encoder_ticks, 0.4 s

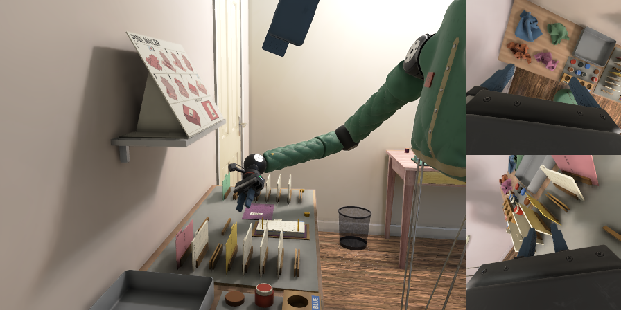R joints 23 51 -45 105 -77 45 -27, 676 -173 137, 16 85 -50, 73 -44 -52, 30. L joints 33 111 -29 105 105 -70 7, 587 762 604, 36 2 -93, 4 -100 0, 110. Torso joints 869. Base. Camera 599 1050 573, 9 -97 -21, -100 -9 -1
2314,2630,1533,3248,1170,2564,1743,30,2422,3306,1719,3238,3245,1255,2128,110,869,0,0,2048

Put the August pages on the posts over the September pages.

2430,2563,1464,3198,1054,2661,1698,30,2424,3308,1717,3239,3246,1256,2128,110,869,0,0,2048
